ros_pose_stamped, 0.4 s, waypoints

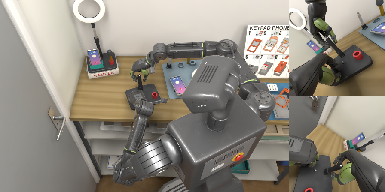R 562 30 108, 0 0 -100, 64 77 0, 26, tips 15 26 124, 24 67 125, 6 67 125, -10 40 64, -22 40 58. L 482 79 32, 29 -4 -95, -95 13 -30, 3, tips 15 -39 123, 24 -56 125, 6 -56 125, -10 -40 66, -22 -39 60. Base. Camera -313 385 1148, 57 -24 -78, -45 -89 -5
right_pose: {position: {x: 0.5617, y: 0.0295, z: 0.1085}, orientation: {x: -0.340, y: -0.941, z: 0.000, w: 0.001}}
right_gripper: {position: 0.0258}
right_thumb: {thumb_x: 0.0148, thumb_y: 0.0262, thumb_z: 0.1245}
right_index: {index_x: 0.0239, index_y: 0.0671, index_z: 0.1254}
right_middle: {middle_x: 0.0064, middle_y: 0.0670, middle_z: 0.1252}
right_ring: {ring_x: -0.0099, ring_y: 0.0403, ring_z: 0.0640}
right_little: {little_x: -0.0218, little_y: 0.0397, little_z: 0.0581}
left_pose: {position: {x: 0.4819, y: 0.0794, z: 0.0317}, orientation: {x: -0.651, y: 0.744, z: -0.113, w: 0.099}}
left_gripper: {position: 0.0026}
left_thumb: {thumb_x: 0.0146, thumb_y: -0.0388, thumb_z: 0.1227}
left_index: {index_x: 0.0235, index_y: -0.0564, index_z: 0.1253}
left_middle: {middle_x: 0.0063, middle_y: -0.0564, middle_z: 0.1250}
left_ring: {ring_x: -0.0099, ring_y: -0.0398, ring_z: 0.0662}
left_little: {little_x: -0.0215, little_y: -0.0389, little_z: 0.0600}
base: {forward: 0.0000, left: 0.0000, turn_left: 0.000}

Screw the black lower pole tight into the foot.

right_pose: {position: {x: 0.5636, y: 0.0287, z: 0.1072}, orientation: {x: -0.024, y: -1.000, z: -0.003, w: 0.000}}
right_gripper: {position: 0.0157}
right_thumb: {thumb_x: 0.0148, thumb_y: 0.0312, thumb_z: 0.1245}
right_index: {index_x: 0.0239, index_y: 0.0621, index_z: 0.1254}
right_middle: {middle_x: 0.0064, middle_y: 0.0620, middle_z: 0.1252}
right_ring: {ring_x: -0.0099, ring_y: 0.0402, ring_z: 0.0660}
right_little: {little_x: -0.0208, little_y: 0.0392, little_z: 0.0591}
left_pose: {position: {x: 0.4807, y: 0.0799, z: 0.0153}, orientation: {x: -0.652, y: 0.745, z: -0.104, w: 0.095}}
left_gripper: {position: 0.0239}
left_thumb: {thumb_x: 0.0155, thumb_y: -0.0181, thumb_z: 0.1272}
left_index: {index_x: 0.0236, index_y: -0.0560, index_z: 0.1255}
left_middle: {middle_x: 0.0063, middle_y: -0.0565, middle_z: 0.1248}
left_ring: {ring_x: -0.0099, ring_y: -0.0397, ring_z: 0.0661}
left_little: {little_x: -0.0213, little_y: -0.0389, little_z: 0.0601}
